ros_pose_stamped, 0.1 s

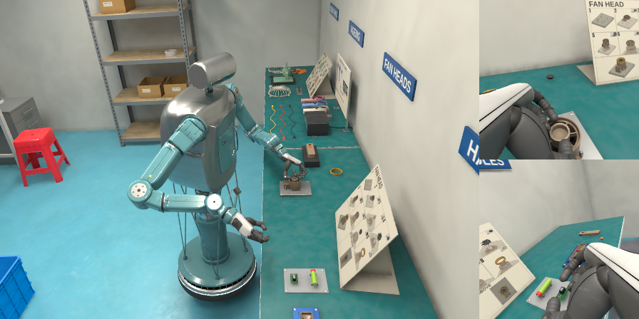R 459 -463 148, 78 38 -50, 44 -90 0, 17, tips 17 24 106, 17 69 107, 7 44 74. L 460 35 58, 16 -61 -77, -97 -25 0, 19, tips 17 -23 107, 17 -71 107, 6 -43 73. Base. Camera 737 -1438 1045, -31 81 -50, 95 31 -7
right_pose: {position: {x: 0.4587, y: -0.4628, z: 0.1477}, orientation: {x: -0.844, y: -0.195, z: -0.487, w: 0.114}}
right_gripper: {position: 0.0169}
right_thumb: {thumb_x: 0.0171, thumb_y: 0.0244, thumb_z: 0.1061}
right_index: {index_x: 0.0172, index_y: 0.0690, index_z: 0.1072}
right_middle: {middle_x: 0.0066, middle_y: 0.0437, middle_z: 0.0740}
left_pose: {position: {x: 0.4598, y: 0.0352, z: 0.0584}, orientation: {x: 0.743, y: -0.578, z: 0.268, w: 0.205}}
left_gripper: {position: 0.0195}
left_thumb: {thumb_x: 0.0168, thumb_y: -0.0226, thumb_z: 0.1069}
left_index: {index_x: 0.0168, index_y: -0.0708, index_z: 0.1074}
left_middle: {middle_x: 0.0062, middle_y: -0.0433, middle_z: 0.0731}
base: {forward: 0.0000, left: 0.0000, turn_left: 0.000}

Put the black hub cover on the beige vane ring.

right_thumb: {thumb_x: 0.0170, thumb_y: 0.0244, thumb_z: 0.1061}
right_index: {index_x: 0.0172, index_y: 0.0692, index_z: 0.1073}
right_middle: {middle_x: 0.0067, middle_y: 0.0437, middle_z: 0.0741}
left_pose: {position: {x: 0.4626, y: 0.0383, z: 0.0774}, orientation: {x: 0.745, y: -0.576, z: 0.268, w: 0.204}}
left_gripper: {position: 0.0222}
left_thumb: {thumb_x: 0.0168, thumb_y: -0.0206, thumb_z: 0.1059}
left_index: {index_x: 0.0168, index_y: -0.0728, index_z: 0.1075}
left_middle: {middle_x: 0.0062, middle_y: -0.0434, middle_z: 0.0733}
base: {forward: 0.0001, left: 0.0000, turn_left: 0.000}
